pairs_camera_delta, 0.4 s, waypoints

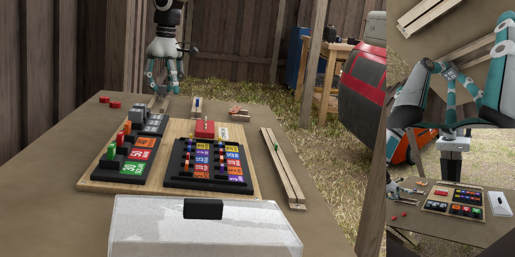R -96 -125 1361, -10 96 26, -99 -7 -14, 25, tips 0 -21 146, 110 -35 132, 11 18 145, -10 18 146, -109 -35 133. Base. Camera 1153, 8 -96 -26

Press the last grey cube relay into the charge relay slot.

position x=+4 y=-52 z=-35 rotation rx=+0.3 ry=+0.8 rz=-0.1 grip=-16 thumb thumb_x=+0 thumb_y=+31 thumb_z=-22 index index_x=-10 index_y=+3 index_z=+7 middle middle_x=-13 middle_y=-23 middle_z=-17 ring ring_x=+14 ring_y=-27 ring_z=-19 little little_x=+9 little_y=+3 little_z=+7
